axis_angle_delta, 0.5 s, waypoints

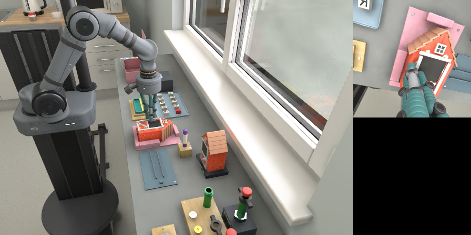R 139 430 912, 0 -1 -100, 50 87 0, 13. Camera 1037 318 1557, -79 20 -58, 24 97 1

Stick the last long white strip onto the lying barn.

position: 0.0 0.0 -0.4; rotation: 0.68 0.31 -0.66 0.5; gripper: 1.1
